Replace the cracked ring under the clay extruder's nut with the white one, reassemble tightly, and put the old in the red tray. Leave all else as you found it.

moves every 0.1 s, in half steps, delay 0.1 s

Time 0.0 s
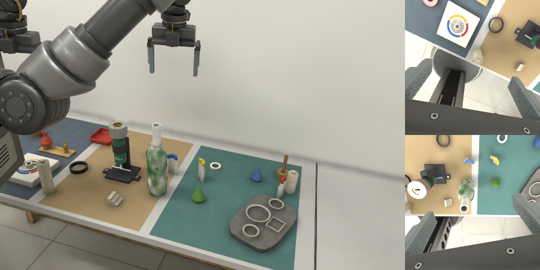C531 R482585472500600500600500495110e491506409 L380594467500600500600500495110e321497447

hold
B501500496
B504500486
R500500500 L500500500 B508500471
R503502500 B512500456
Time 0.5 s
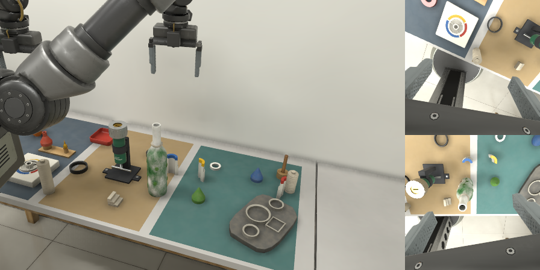C531 R486585468500600500600500491110e492506406 L383594467500600500600500491110e324497450

R504502498 L504500501 B516499443
B518499433
R502500497 L503500500 B520499427
L501500498 B521498424
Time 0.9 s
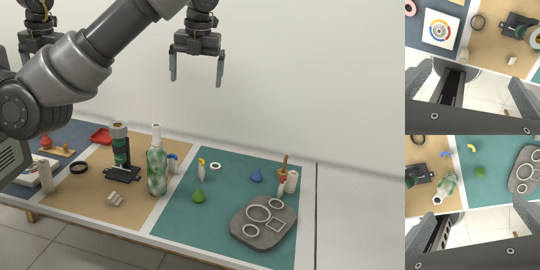C531 R503585451500600500596500473110e497506388 L402594469500600500596500473110e340497462

B522498421
B521498425
B520499430
B517499439
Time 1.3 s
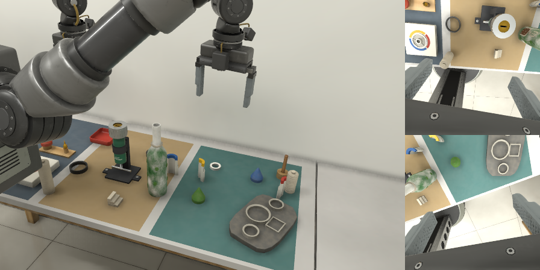C531 R518585426500600500588500453110e499507366 L423594466500600500588500453110e361497473

R497498501 B514499449
B511499461
R498498501 B507500476
L496500501
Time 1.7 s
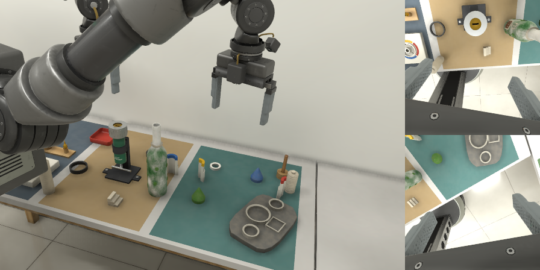C531 R524585412500600500582500443110e498506354 L434594462500600500582500443110e374497476

R497498505 L495500503
hold
hold
hold
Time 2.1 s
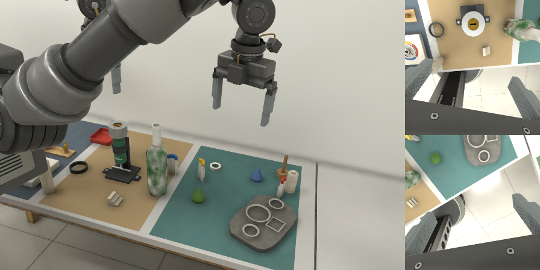C531 R523585412500600500582500443110e498506355 L434594462500600500582500443110e374497477

hold
hold
hold
hold
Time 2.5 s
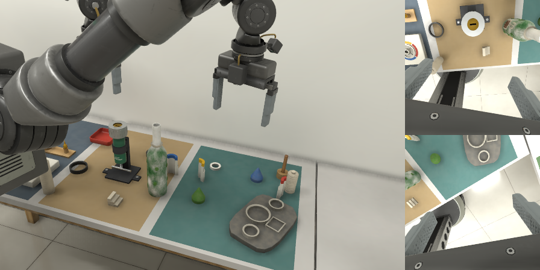C531 R523585412500600500582500443110e498506355 L434594462500600500582500443110e374497477

hold
R501500496500502500500
R505500489
R506500481502506500500
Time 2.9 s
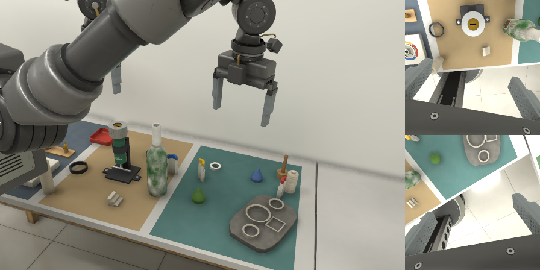C531 R524585411500600500582500442110e498506354 L434594462500600500582500443110e374497477

R508500475502508498500e496504472
R509500467504510499500e493504468
R511502461504510499500e492506461
R512504456504512501500e494512454
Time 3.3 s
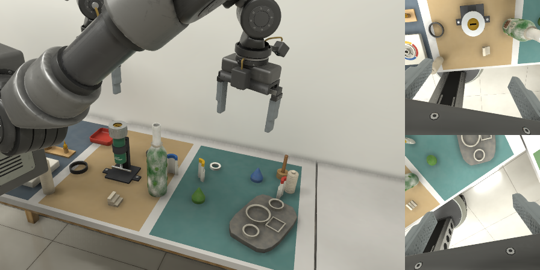C531 R525585406500600502578501438110e497507349 L434594462500600500582500443110e374497477

R511508451506514501500e495514450
R510512447506516501500e494518445
R508518444506518501500e493524439
R504524444507518504500e493532439
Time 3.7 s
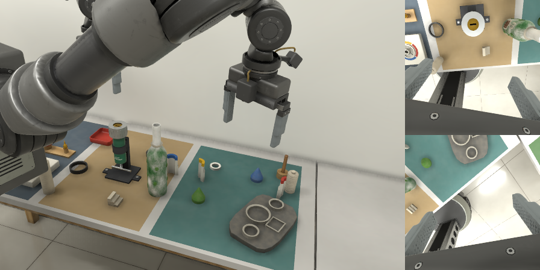C531 R528587396500600506571505430110e496510339 L434594462500600500582500443110e374497477

R500528445509518506500e494538435
R496536446508516508500e496544436
R492544451508516508500e497550438
R489550459510514510500e498556442
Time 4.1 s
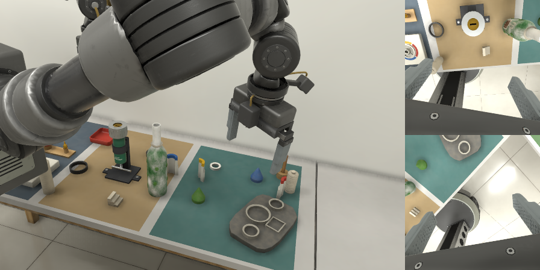C531 R527595384496599514561513422110e495521323 L434594462500600500582500443110e374497477

R483556467512512513500
R477560476512510513500
R472564488509508514500e508574457
R467566501509506514500e511574468
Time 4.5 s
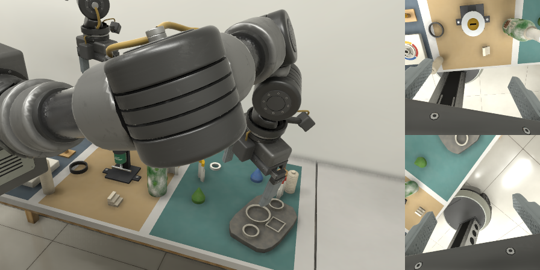C531 R523607378488597522553525419110e495534312 L434594462500600500582500443110e374497477

R462568512511502515500e516584475
R458566523511498515500e520584486
R454562533509496514500e525584499
R454558543507492514500e529576508
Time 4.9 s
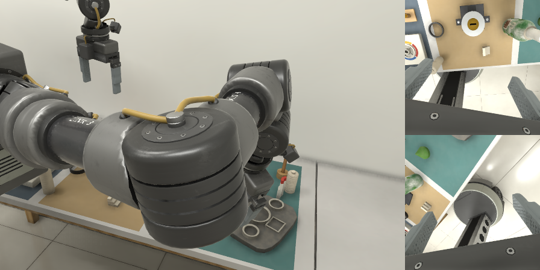C531 R516619382479594529550535421110e498547309 L434594462500600500582500443110e374497477

R452552551508488512500e531570519
R451544557508486510500e531564525
R450536559507484508500e533556536
R450530559503482507500e539544546
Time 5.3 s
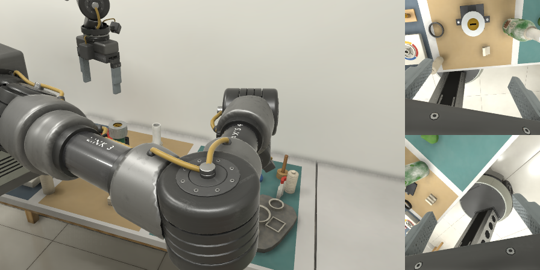C531 R505630393469590531554544428110e506565314 L434594462500600500582500443110e374497477

R451526557501480504500e540536552
R455518554502478500500e535528555
R458514550500478498500e535518557 Le500500500
R461508545499478494500e534506559
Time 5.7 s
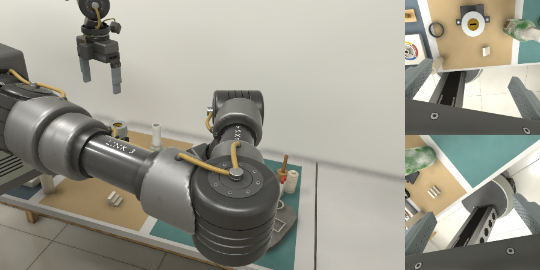C531 R497634403463589527562545436110e511570322 L434594462500600500582500443110e374497477

R466502542496476491500e535494565
R471500537494476489500e532482567
R482498527495480487500e522474556
R485494519495482487500e517466551
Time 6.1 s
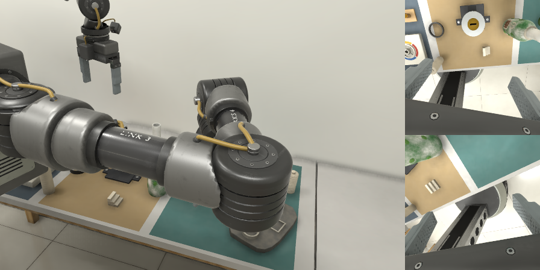C531 R490635411467592519576538447110e519568338 L434594462500600500582500443110e374497477

R491492512493484484500e516464549
R498490508493486484500e510458545
R503488505492486482500e509458543
R508488502492488482500e503452540
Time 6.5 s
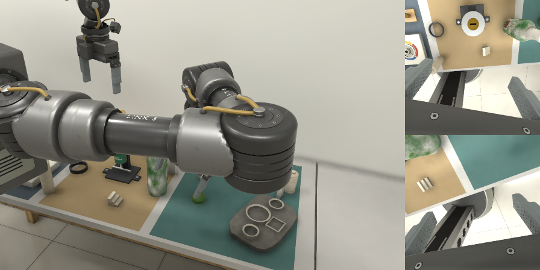C531 R490633413476596511585526454110e521560347 L434594462500600500582500443110e374497477

R511488498494490482500e499454533
R513484495493492484500e496452526
R514484493493494484500e497458522
R514486493493494484500e496456520
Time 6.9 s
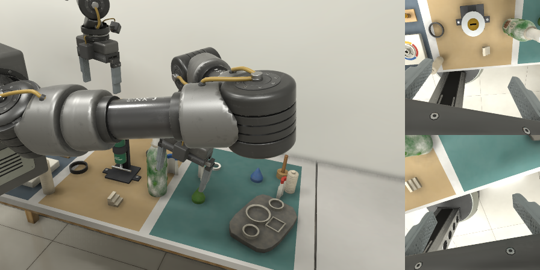C531 R492631412486599506589515458110e521553351 L434594462500600500582500443110e374497477

R514486493495496487500e493458515
R514486491495496487500e493464513
R514488493496498489500e494472509
R512490492496498491500e494476507
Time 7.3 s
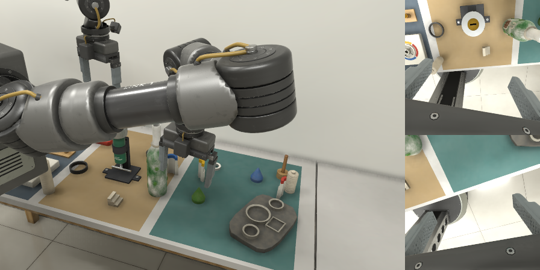C531 R495628411496600502592504460110e519543355 L434594462500600500582500443110e374497477

R510492494497500493500e495482505
R505494495497500495500e497486503
R502496498
hold
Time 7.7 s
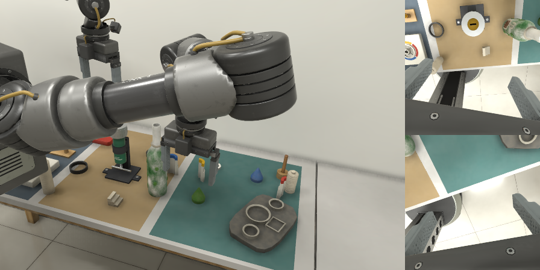C531 R497627410500600500592500460110e518541356 L434594462500600500582500443110e374497477

hold
hold
R500500500500500500463 L490506508500482500460
L478512518500460500460
L467518528500432500460
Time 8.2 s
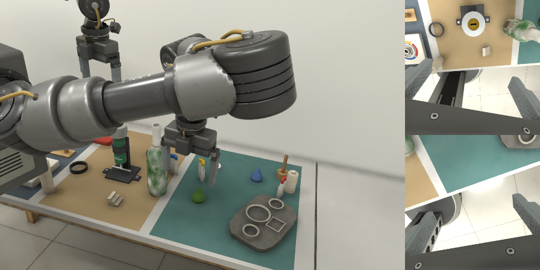C531 R497627410500600500592500460098e518540356 L433595463500600500586500450110e373497479

L462520533500412500460
L462520533500402500464
L465518529500400500500
L468518526500400500500e481512539
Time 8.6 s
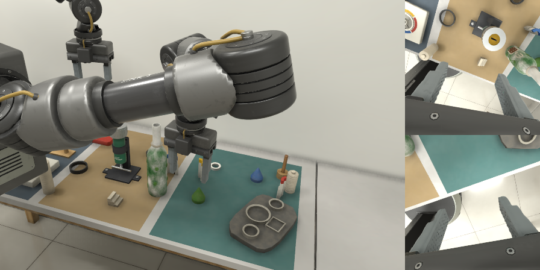C531 R497627410500600500592500460073e518540356 L426599469500600500600500508055e369501490

L470516524500400500500
L471516522500400500500
R498498502 L471516522500400500500
R492494510500498498500 L472514523500400500500
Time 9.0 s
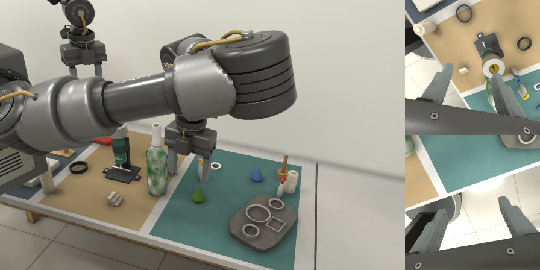C531 R497627410500600500592500460073e518540356 L420602474500600500571500570055e365504497

R482486525500496498500 L472514523500398500500e484512527
R467476546500494500500 L473514521500400500500e483510523
R455466566500492500500 L473514521500400500500
R444460578500488500500 L473512521500400500500
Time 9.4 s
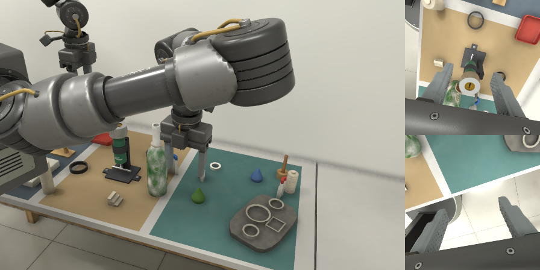C531 R492623416500600500593500463073e517534367 L414605478500600500509500600055e361506503

R436456584500486500500e470440600 L473512521500400500500
R430456585500484500500e461440600 L471514520500400500500
R427456582502482500500e454446594 L473512519500400500500
R421458579502480500500e451452592 L473512519500400500500
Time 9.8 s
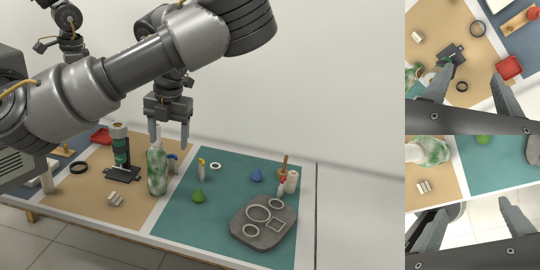C531 R481616431501600500596499471073e512525382 L409607482501600500450500587055e359509508

R420464576502480502500e445460590 L473512519500400500500
R414478575500480502500 L473514521500400500500
R412494575500480500500 L472514523500398502500e478510518
R414516575500482500500 L471514522500400502500e476508517
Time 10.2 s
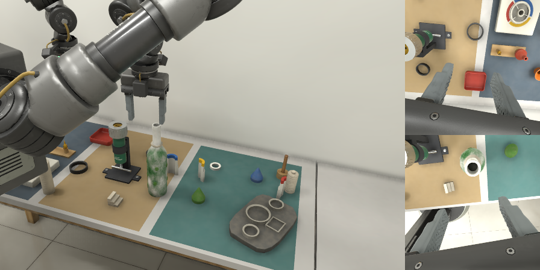C531 R465609446500600500599500485073e501516401 L404610486501600500406501534055e354512513

R421530579500482500500 L471514522500400500500e475510519
R429540581502484502500 L471514522500400500500e472512523
R440542579502486500500 L468516524500400500500
R452540567502490500500 L468516526500400500500
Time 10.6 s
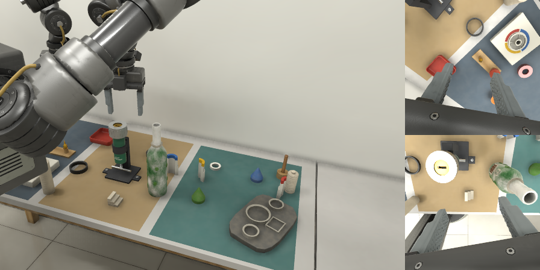C531 R446615464500600500600500498073e486519427 L397613491500600500410500456055e347515518

R465534556502494500500 L466516525500400500500
R480530533 L463518527500402500500e465514519
R493526513 L463520529500410500500e466512517
L468516524500430500500e470512514
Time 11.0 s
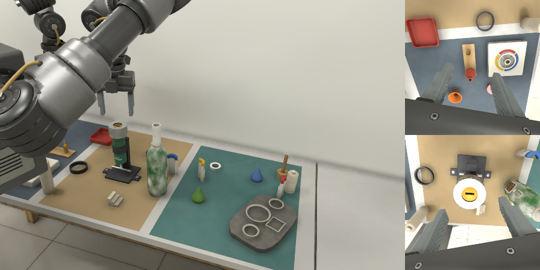C531 R440622474500600500600500502073e481525436 L390617497500600500458500409055e340518522

R500506498 L478512516500454500500
L488506508500478500500
hold
hold
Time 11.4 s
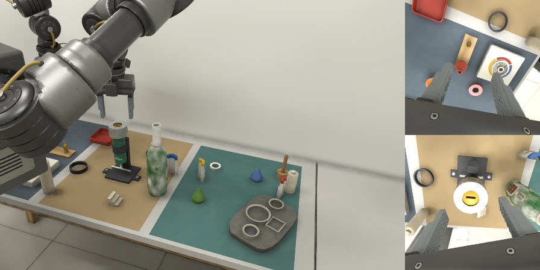C531 R440623474500600500600500502073e481525436 L386619499501600500485500401055e337519524

hold
hold
R500510502500498500495 L500500500
R499522506
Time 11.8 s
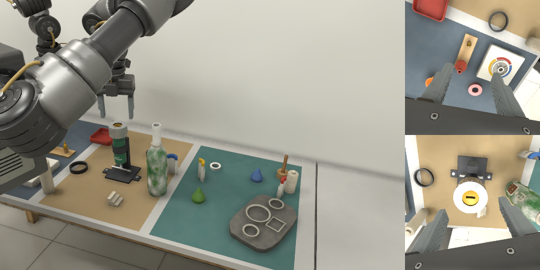C531 R440623474500600501600500502073e481525436 L386619499500600500485500401055e337519524

R499538506
R499548506e495530521
R500552502e496530520
R498544500
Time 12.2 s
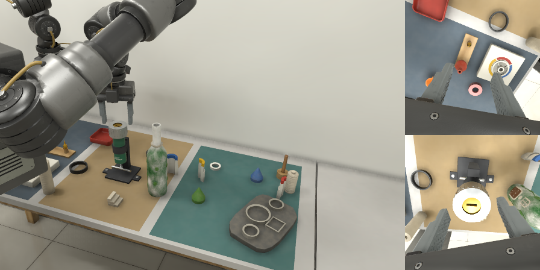C531 R440631475500600500600500503068e480531440 L386619500500600500485500401055e337519524

R500532500
R500520500
R500510500
hold
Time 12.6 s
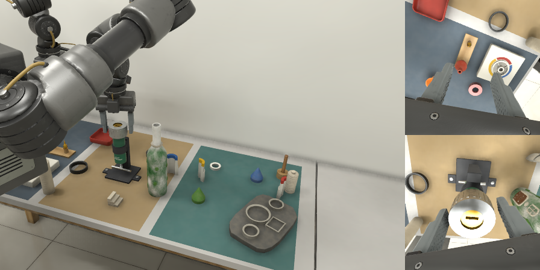C531 R440637475500600500600500503068e481535442 L386619500500600500485500401055e337519524

hold
R500500500500500500460
R500500500500500500460
R500500500500500500460
R500500498500500500460
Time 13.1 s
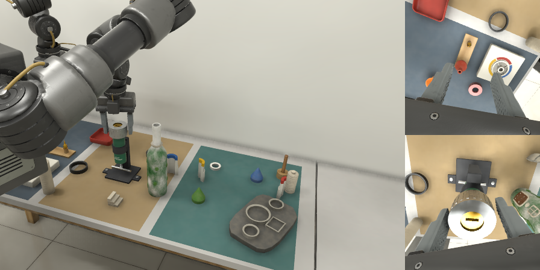C531 R439637475500600500600500503055e480535442 L386619500500600500485500401055e337519524

R502500498500502500490
R502500498500502500490
R502500498500492500490
R502500498500456500500
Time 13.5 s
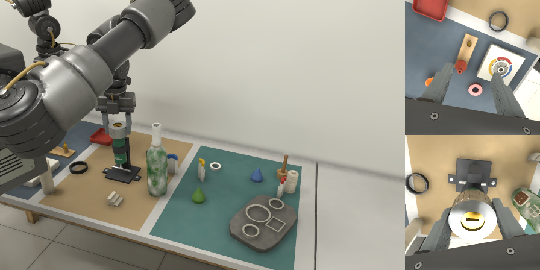C531 R439637475500600500600500504055e481535442 L386619500501600500485500401055e337519524

R502500498500414500500
R502500498498390498500e485482501
R502500498498386498500
R502500498500384498500e484480500
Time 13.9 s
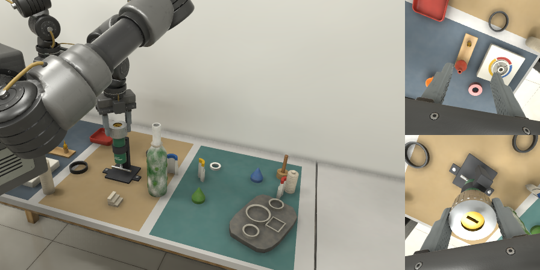C531 R439637475500600500582500558055e480534442 L386619500500600500485500401055e337519524

R502500500500384498500
R502500500500386498500
R502500500500384498500e481482502
R504500501500384498500
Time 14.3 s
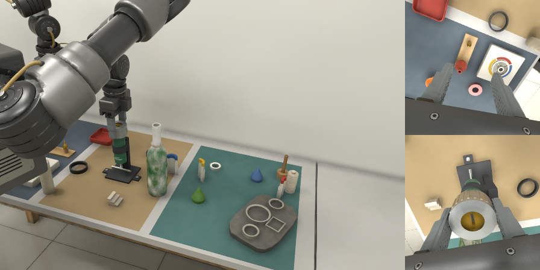C531 R439637475499600500505500600055e477530442 L386619499500600500485500401055e337519524

R504500501500384498500
R504500501500386498500e482482500
R504500501500386498500
R504500501500386498500
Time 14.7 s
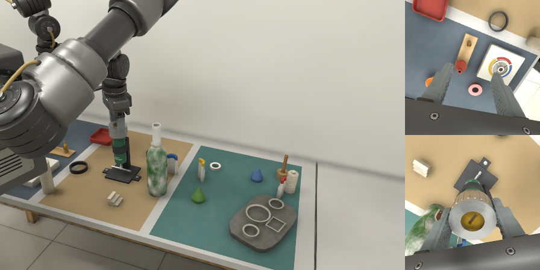C531 R439637475499600500432500573055e474526442 L386619499500600500485500401055e337519524

R502500502502384498500
R502500502502384498500e500500502
R502500502502386498500
R502500502502386498500
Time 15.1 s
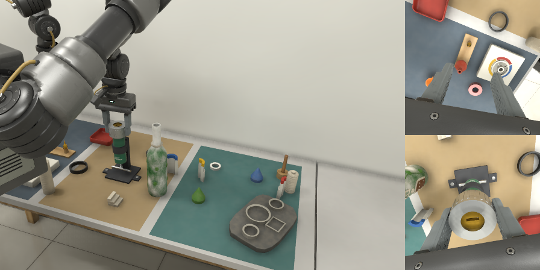C531 R439637474500600499400500502055e473526442 L386619499501600500485500401055e337519524

R502500502502384498500e502502498
R502500502502384498500
R502500502502386498500
R500500502502386500500e498498502
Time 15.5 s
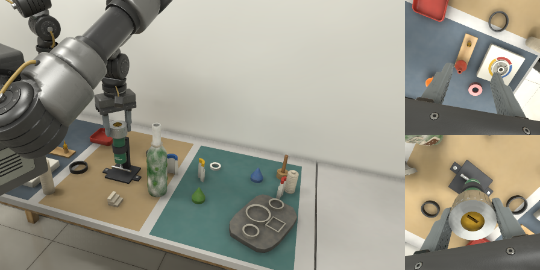C531 R440637475500600499429500429055e472525442 L386619499500600500485500401055e337519524

R500500502502384500500e502502500
R500500502502384500500
R500500502502386500500
R500500502500388500500e506506499
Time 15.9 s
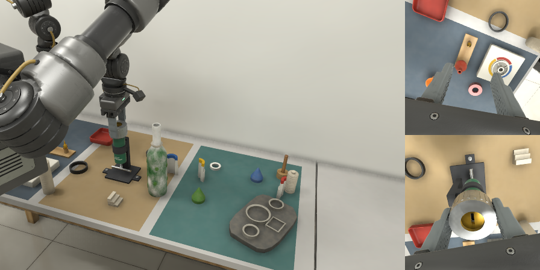C531 R440637475500600500492500400055e472525442 L386619499500600500485500401055e337519524

R500500500500386500500
R500500500500384500500
R500500500500394500500
R500500500500428500500
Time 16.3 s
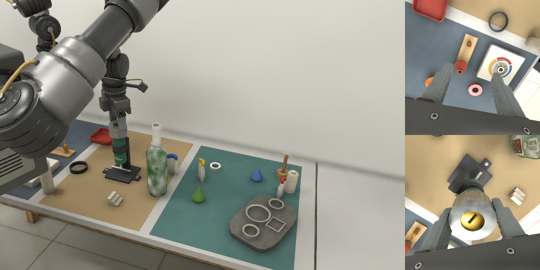C531 R440637475500600500572500430055e472524442 L386619500501600500485500401055e337519524

hold
hold
hold
hold
R500500500500500500511
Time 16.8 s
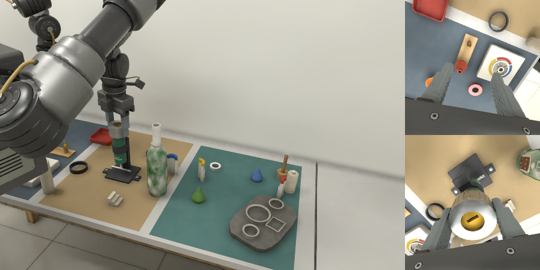C531 R440637475500600500580500440055e471524442 L386619500500600500485500401055e337519524

hold
hold
hold
R500500500500524500500
